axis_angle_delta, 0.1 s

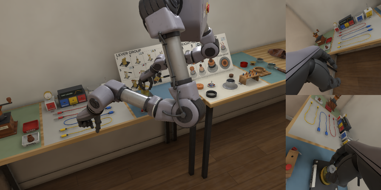R 297 -322 887, 3 -12 -99, 98 22 0, 24, tips 17 26 124, 22 64 124, 5 66 125, -12 43 56, -27 39 52. L 330 300 1030, 0 0 -100, -94 34 0, 14, tips 15 -26 124, 22 -66 126, 5 -44 74, -11 -40 66, -27 -38 59. Base. Camera -176 995 1669, 31 -80 -51, -95 -31 -8

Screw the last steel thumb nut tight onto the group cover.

right position: 0.0 0.0 0.9; rotation: -0.56 0.58 0.59 0.1; gripper: 2.5; thumb: 0.0 0.0 0.0; index: 0.0 0.2 0.0; middle: 0.0 0.1 0.0; ring: 0.0 0.0 0.0; little: 0.0 0.0 0.0
left position: 0.0 0.0 0.0; gripper: 1.4; thumb: 0.0 0.0 0.0; index: 0.0 0.0 0.0; middle: 0.0 0.0 -0.1; ring: 0.0 0.0 -0.1; little: 0.0 0.1 0.0
base: 0.0 0.0 0.0
